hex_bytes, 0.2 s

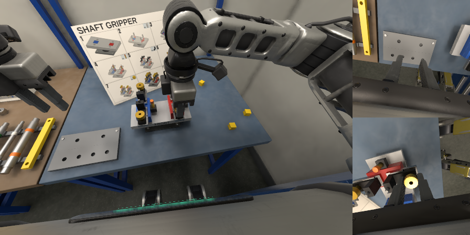R 8 282 234, -1 100 1, 16 1 -99, 26. L -313 232 202, 0 100 0, 99 0 12, 36. Base. Head -6 54. Camera 418, 0 81 58, 100 0 0

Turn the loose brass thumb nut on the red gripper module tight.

80A8038017F8803D8FFFC800800800800800800ACF800800800800800
